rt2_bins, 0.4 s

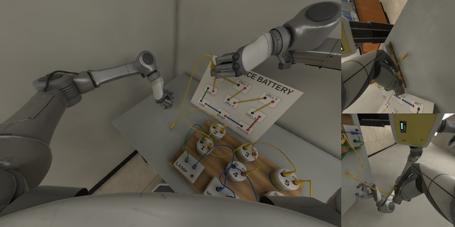R 486 -123 380, 49 69 -53, -82 58 0, 0, tips 18 41 122, 19 62 123, 7 48 71, -11 45 64. L 563 8 128, 14 -72 -68, 95 -10 30, 13, tips 16 -30 122, 18 -71 124, 7 -47 80, -11 -43 71. Base. Camera 130 1 618, 59 2 -81, 4 -100 0

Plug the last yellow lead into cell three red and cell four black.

0 128 128 128 128 128 128 255 128 128 128 128 128 128 128 128 128 128 128 128 100 140 125 143 181 130 223 128 128 128 128 128 128 128 128 128 128 128 128 128 128 128
